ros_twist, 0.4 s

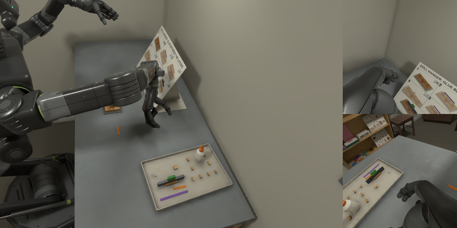R 538 -306 111, 40 -61 -68, -92 -26 -30, 64, tips 15 7 124, 23 87 126, 6 86 126, -10 40 66, -21 39 60. L 542 229 331, 47 -65 -61, -78 -63 7, 96, tips 15 12 123, 21 -106 124, 4 -106 125, -13 -107 122, -28 -104 102. Base. Camera 151 -847 818, 44 55 -71, 84 -54 9

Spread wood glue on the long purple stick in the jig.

right_twist: {linear: {x: 0.070, y: -0.218, z: -0.023}, angular: {x: -0.59, y: 0.19, z: 0.16}}
right_gripper: {position: 0.065}
right_thumb: {thumb_x: 0.000, thumb_y: 0.000, thumb_z: 0.000}
right_index: {index_x: 0.000, index_y: 0.000, index_z: 0.000}
right_middle: {middle_x: 0.000, middle_y: 0.000, middle_z: 0.000}
right_ring: {ring_x: 0.000, ring_y: 0.000, ring_z: 0.000}
right_little: {little_x: 0.000, little_y: 0.000, little_z: 0.000}
left_twist: {linear: {x: 0.000, y: -0.001, z: 0.000}, angular: {x: 0.00, y: 0.00, z: 0.00}}
left_gripper: {position: 0.096}
left_thumb: {thumb_x: 0.000, thumb_y: 0.000, thumb_z: 0.000}
left_index: {index_x: 0.000, index_y: 0.000, index_z: 0.000}
left_middle: {middle_x: 0.000, middle_y: 0.000, middle_z: 0.000}
left_ring: {ring_x: 0.000, ring_y: 0.000, ring_z: 0.000}
left_little: {little_x: 0.000, little_y: 0.000, little_z: 0.000}
cmd_vel: {linear: {x: 0.000, y: 0.000}, angular: {z: 0.000}}
